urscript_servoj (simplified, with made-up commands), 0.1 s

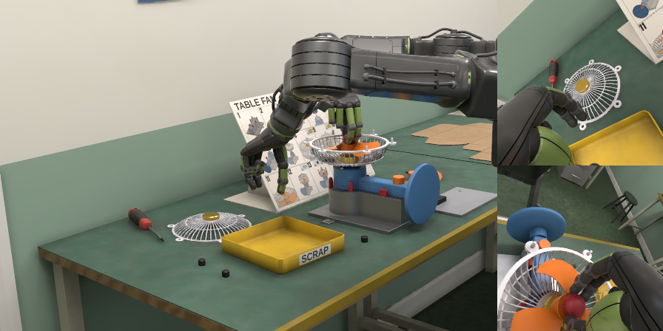R joints 90 1 -83 38 120 -104 -103, 513 2 193, 0 0 -100, -82 57 0, 25, tips 15 27 125, 24 67 126, 6 67 126, -10 40 66, -21 39 60. L joints 110 58 -123 109 60 -50 66, 529 274 135, 0 -1 -100, -100 -1 0, 54, tips 15 -12 124, 24 -81 125, 6 -81 125, -10 -41 66, -21 -39 59. Torso joints 410. Base. Camera -454 1348 557, 67 -70 -25, -73 -68 -5
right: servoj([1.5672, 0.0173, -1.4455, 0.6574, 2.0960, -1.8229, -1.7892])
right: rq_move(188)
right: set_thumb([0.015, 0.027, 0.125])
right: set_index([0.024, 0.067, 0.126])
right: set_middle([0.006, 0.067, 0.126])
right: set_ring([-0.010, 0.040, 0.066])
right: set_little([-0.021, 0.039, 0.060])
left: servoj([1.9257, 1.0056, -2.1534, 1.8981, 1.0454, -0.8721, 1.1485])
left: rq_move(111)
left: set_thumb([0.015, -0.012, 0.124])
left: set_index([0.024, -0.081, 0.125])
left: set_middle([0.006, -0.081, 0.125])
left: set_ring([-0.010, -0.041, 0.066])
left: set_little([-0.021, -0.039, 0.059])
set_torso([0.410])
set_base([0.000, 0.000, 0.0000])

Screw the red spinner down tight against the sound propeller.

right: servoj([1.5614, 0.1292, -1.4632, 0.8375, 2.1377, -1.6580, -1.5626])
right: rq_move(234)
right: set_thumb([0.016, 0.038, 0.122])
right: set_index([0.023, 0.058, 0.124])
right: set_middle([0.006, 0.060, 0.123])
right: set_ring([-0.010, 0.040, 0.063])
right: set_little([-0.020, 0.039, 0.057])
left: servoj([1.9238, 1.0046, -2.1537, 1.8983, 1.0425, -0.8718, 1.1511])
left: set_index([0.024, -0.082, 0.125])
left: set_ring([-0.010, -0.041, 0.065])
set_torso([0.411])
set_base([0.000, 0.000, -0.0004])
